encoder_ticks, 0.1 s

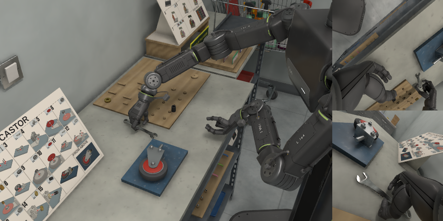R joints 57 29 -78 47 101 -38 -48, 630 -196 9, 0 1 -100, 67 75 0, 15, tips 14 19 90, 14 57 91, 5 37 62, -9 34 56, -18 33 50. L joints 27 7 -92 103 -24 -77 -105, 363 -137 71, 91 -42 0, 1 1 100, 26, tips 13 -20 104, 20 -58 105, 5 -59 105, -8 -34 55, -18 -33 50. Torso joints 840. Base. Camera 580 904 938, -4 -79 -61, -100 5 0
2702,2381,1165,2587,3192,1611,1504,15,14,19,90,14,57,91,5,37,62,-9,34,56,-18,33,50,2353,2129,996,3221,1777,1176,848,26,13,-20,104,20,-58,105,5,-59,105,-8,-34,55,-18,-33,50,840,0,0,2048

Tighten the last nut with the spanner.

2691,2368,1174,2561,3199,1615,1480,12,14,21,89,15,54,90,5,37,62,-9,34,55,-18,33,49,2353,2129,996,3221,1777,1176,848,26,13,-20,104,20,-58,105,5,-58,105,-8,-34,55,-17,-33,49,840,0,0,2048
